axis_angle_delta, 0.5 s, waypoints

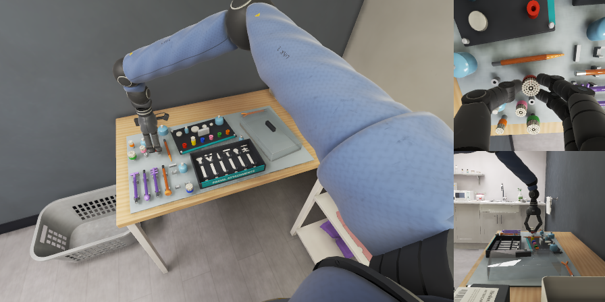R 891 -1 64, 0 0 -100, -98 18 0, 22, tips 0 -23 176, 15 22 178, -15 22 178. Camera 133 -33 757, 63 -26 -73, -38 -93 0

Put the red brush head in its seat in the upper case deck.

position: -1.4 -5.9 3.0; rotation: -0.34 0.39 -0.85 0.3; gripper: 0.8; thumb: 0.0 0.5 -0.2; index: 0.0 -0.4 -0.1; middle: 0.0 -0.3 -0.1
